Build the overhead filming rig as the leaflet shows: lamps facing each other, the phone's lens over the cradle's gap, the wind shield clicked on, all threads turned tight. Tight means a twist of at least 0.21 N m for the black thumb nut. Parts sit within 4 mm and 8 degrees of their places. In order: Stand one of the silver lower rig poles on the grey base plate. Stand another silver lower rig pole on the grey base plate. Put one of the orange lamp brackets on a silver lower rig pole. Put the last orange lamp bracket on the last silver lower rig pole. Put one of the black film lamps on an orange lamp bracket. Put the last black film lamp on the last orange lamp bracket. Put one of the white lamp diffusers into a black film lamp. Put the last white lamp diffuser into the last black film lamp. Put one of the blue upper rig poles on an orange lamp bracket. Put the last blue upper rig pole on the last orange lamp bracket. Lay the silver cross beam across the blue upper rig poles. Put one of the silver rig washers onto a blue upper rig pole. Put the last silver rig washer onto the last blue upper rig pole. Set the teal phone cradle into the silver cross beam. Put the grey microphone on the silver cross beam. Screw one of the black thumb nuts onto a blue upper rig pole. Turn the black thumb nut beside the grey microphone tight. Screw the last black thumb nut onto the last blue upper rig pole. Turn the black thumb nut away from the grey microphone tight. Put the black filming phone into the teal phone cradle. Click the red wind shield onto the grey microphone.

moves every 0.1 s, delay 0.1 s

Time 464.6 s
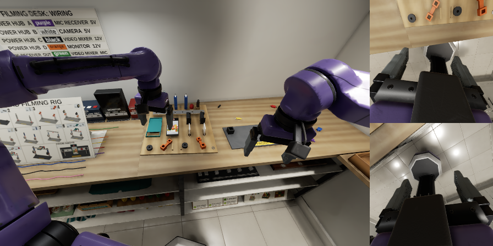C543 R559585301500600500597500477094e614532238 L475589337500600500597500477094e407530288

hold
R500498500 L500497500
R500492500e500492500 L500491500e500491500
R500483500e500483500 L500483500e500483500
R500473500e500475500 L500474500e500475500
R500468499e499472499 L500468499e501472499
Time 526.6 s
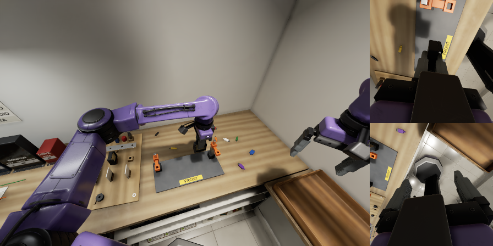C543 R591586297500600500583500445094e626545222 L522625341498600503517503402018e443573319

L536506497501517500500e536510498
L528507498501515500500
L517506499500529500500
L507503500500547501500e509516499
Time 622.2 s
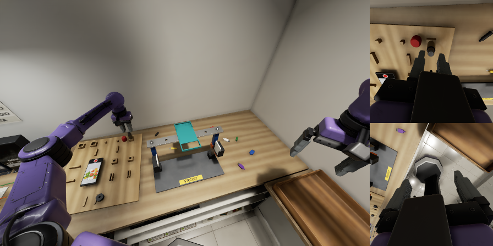C543 R591586297500600500584500445094e627545222 L414649386500600500600500505029e398587304

L500526500e505513503
L500528500
L500528500
L500526500
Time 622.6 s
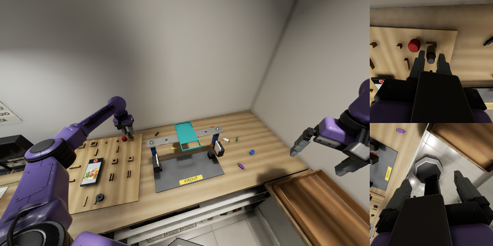C543 R591586297500600500584500445094e626545222 L414657386500600500600500505029e400591304

L500518499
hold
hold
hold
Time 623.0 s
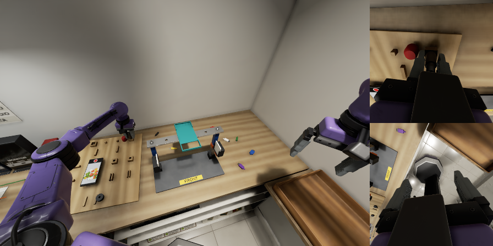C543 R591586297500600500584500445094e627545222 L415663386500600500600500505029e401592304

hold
L500500500500500500471
hold
hold
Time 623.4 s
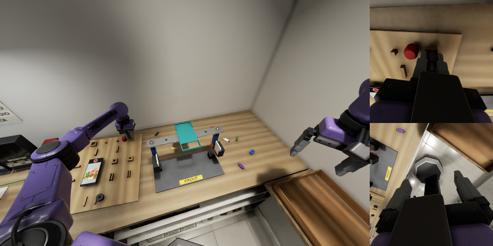C543 R591586297500600500584500445094e627545222 L415663386500600500600500505021e401592305

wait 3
L500487500
L503474499
L512464496
L524462492
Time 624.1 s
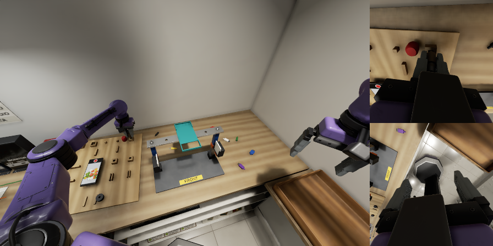C543 R591586297500600500584500445094e627545222 L416656386500600501600500505021e399589304

L537461488e495488499
L545460485499499500500e498491500
L550460484
L551459484499499500500
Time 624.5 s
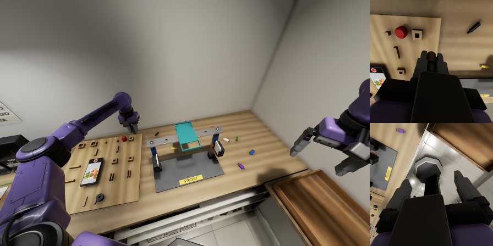C543 R591586297500600500583500445094e627545222 L430643381500600501600500505021e397585303

L551460483499499500500
L551460483
L552460483e513484510
L552460483500499500500e516486511
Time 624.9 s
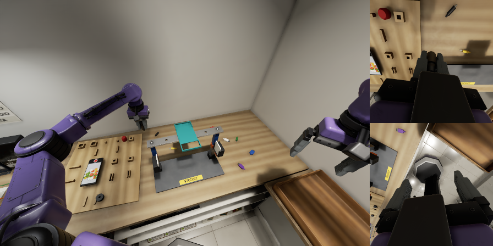C543 R591586297500600500583500445094e627545222 L447629375500600500600500506021e400580306

L552459483
L551459483500499500500
L551460483499499500500
L551461483499499500500e529478513
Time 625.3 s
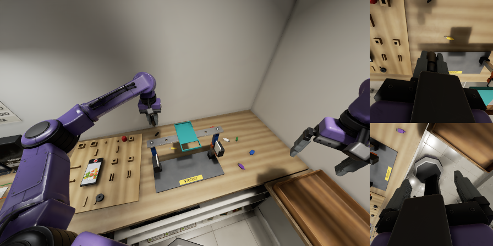C543 R591586297500600500584500445094e627545222 L466614369500600500600500508021e408573310

L552462483e531479512
L553465483500499500500e532479510
L557475481e534481509
L560485480500498499500e538484509
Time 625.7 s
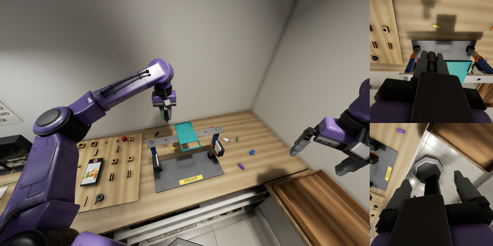C543 R591586297500600500584500445094e626545222 L484602363499600500600501509021e419565314

L563494479e540489508
L563498480e543493507
L563501479500499500500e547496506
L561504480e547498503
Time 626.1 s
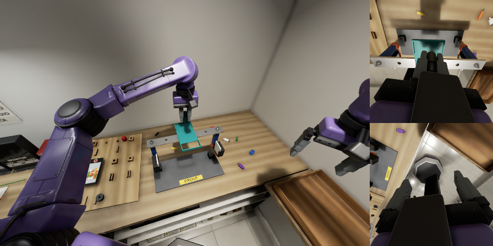C543 R591585297500600500583500445094e626545222 L506601356500600500599500511021e434562317

L555509481e542500501
L546514485501499499500e534504500
L528512491e522505501
L513507496
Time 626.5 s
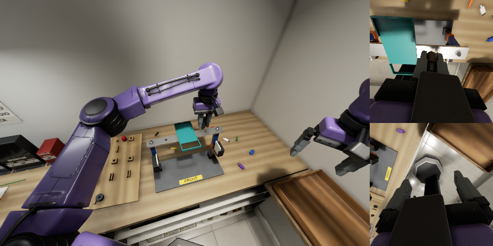C543 R591585297500600500583500445094e626545222 L523604350499600500599501512021e447562317

hold
hold
hold
L500502500
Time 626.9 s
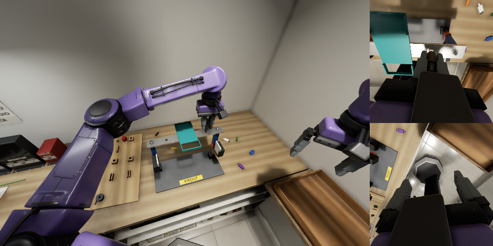C543 R591586297500600500584500445094e627545222 L524605350500600500599500512021e448563317

L500504500
L499505500
L499505500
L499505500
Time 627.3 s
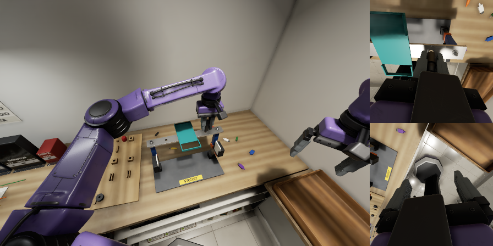C543 R591586297500600500584500445094e626545222 L524606350500600500599500512021e448563317

L500504500
L500503500
hold
hold
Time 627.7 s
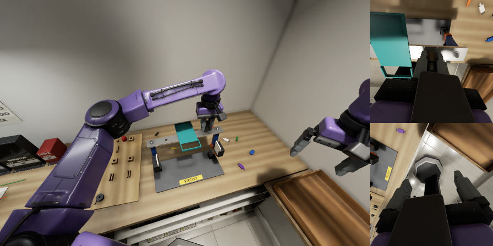C543 R591586297500600500584500445094e626545222 L524608350500600500599500512021e447564317

hold
L500502499
L500505499
L500507500
L500507500
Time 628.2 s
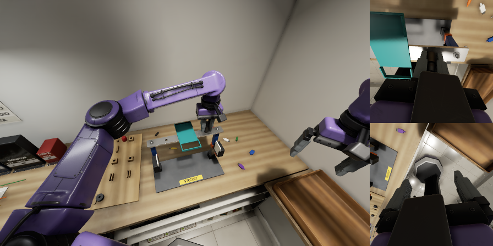C543 R591586297500600500584500445094e626545222 L524609350500600500599500512021e447565318

hold
hold
hold
L500502500500500500515
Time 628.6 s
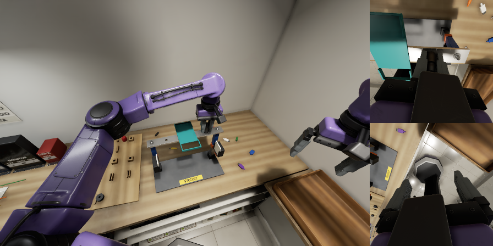C543 R591586297500600500584500445094e627545222 L524610350500600501599500512021e447565318

hold
hold
hold
L499496500
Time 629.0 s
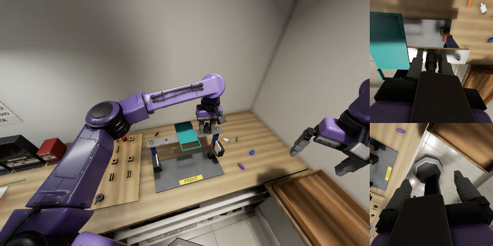C543 R591586297500600500584500445094e626545222 L524611350500600500599500512036e447565318

L499477500e503490498
L498458500e503479495
L490450498e495475494
L477458496e482477495
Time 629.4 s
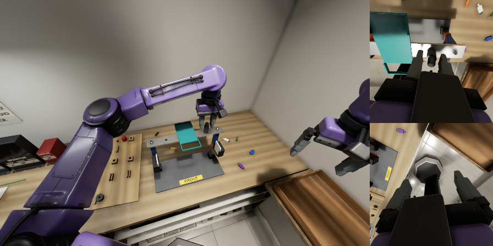C543 R591586297500600500583500445094e626545222 L523599350500600501599500512036e447560316

L460477494499499500500e463488497
L446495492e447498497
L438507491e438506495
L435511489500499501508e437509491
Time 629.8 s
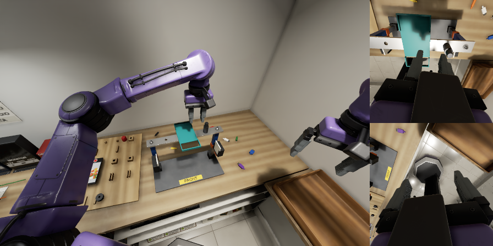C543 R591585297500600500584500445094e626545222 L507594348501600500599499513036e431557315

L436512486e438510486
L437512484499499501500e441511482
L438512482e442512477
L438512481499499501500e445512473
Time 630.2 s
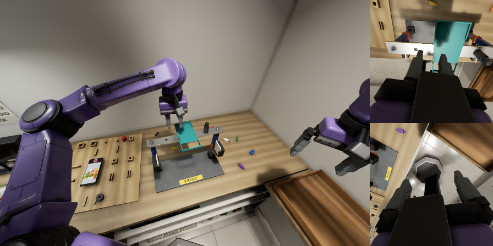C543 R591585297500600500584500445094e626545222 L485598343501600501599499514041e409561309

L438512480499499501500e446513468
L439512478e449514464
L440513477499499500500e452516460
L442516476e455518456
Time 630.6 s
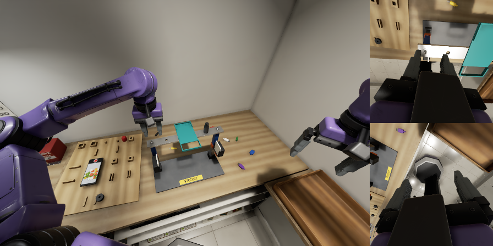C543 R591585297500600500584500445094e627545222 L464602336501600501599499515044e391566297

L446525476499499501500
L451534476499499501500
L455541477
L457543477
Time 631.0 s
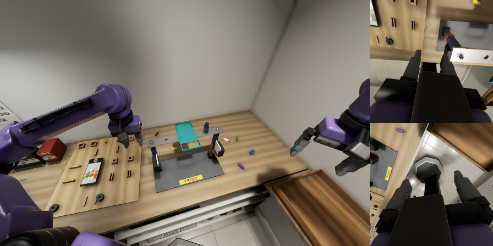C543 R591585297500600500584500445094e627545222 L446613328501600501599499516044e378573281

L457544476
L458543475500499501500
L459543474
L460543474
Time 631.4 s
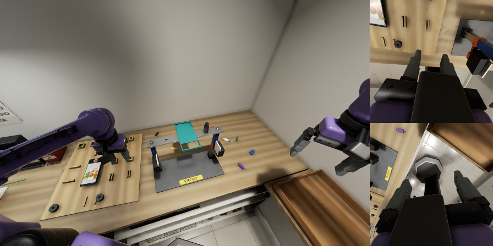C543 R591585297500600500584500445094e627545222 L431628319500600501599500517044e371578261

L460543473499499500500
L460543473
L461543472
L461542471
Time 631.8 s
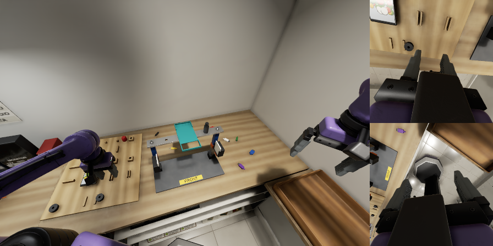C543 R591585297500600500583500445094e627545222 L417643310500600500598500517044e369581241

L462542470e508502451
L464539472500499500500
L475528480
L487514490
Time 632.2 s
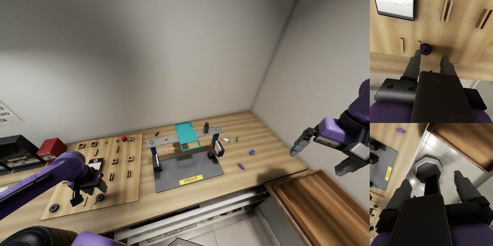C543 R591586297500600500584500445094e627545222 L405657301501600500598499518044e372582226

hold
hold
hold
L501508500
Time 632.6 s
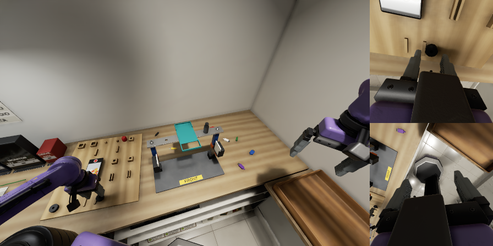C543 R591586297500600500584500445094e626545222 L404658300500600500598500518044e372582225

L501517499
L500523499
L500522499
L500515500
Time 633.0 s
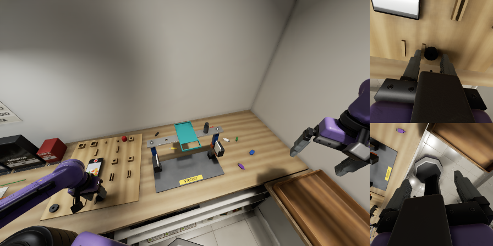C543 R591586297500600500584500445094e627545222 L404665299500600499598500518044e372583227

hold
L500502500
hold
hold
L500500500501500501460
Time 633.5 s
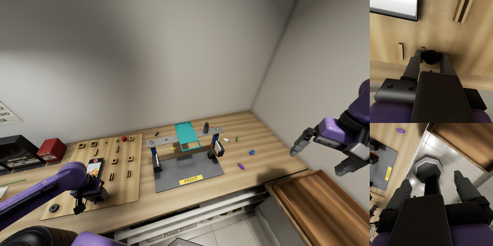C543 R591586297500600500584500445094e627545222 L404667300500600500598500518044e372583228

L500500500500500501460
L500500500500500500468
hold
hold
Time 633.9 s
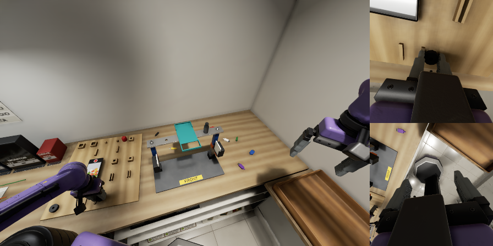C543 R591586297500600500583500445094e627545222 L404667300500600500598500518029e372583228

hold
L503486502
L508472506500499500500
L519460514500498500500
